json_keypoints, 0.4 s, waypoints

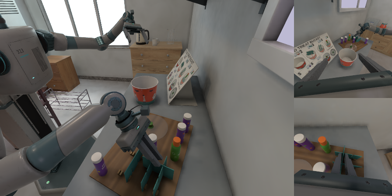R 720 -469 96, 50 -28 -82, -48 -88 1, 14. L 691 269 353, 27 -81 -52, -89 -41 18, 128. Base. Camera 676 -727 544, 5 82 -57, 100 -8 -3
{"right": {"points": [659.1, -435.6, 194.3, 727.8, -454.3, 96.2, 711.4, -484.3, 96.4]}, "left": {"points": [659.3, 366.6, 415.2, 624.9, 239.1, 365.9, 757.3, 299.6, 339.2]}, "base": [0.0, 0.0, 0.000]}

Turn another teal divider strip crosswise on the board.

{"right": {"points": [618.8, -467.8, 225.5, 684.8, -441.8, 127.1, 689.3, -475.8, 127.2]}, "left": {"points": [658.4, 366.1, 415.8, 624.1, 238.6, 366.3, 756.5, 299.2, 339.7]}}
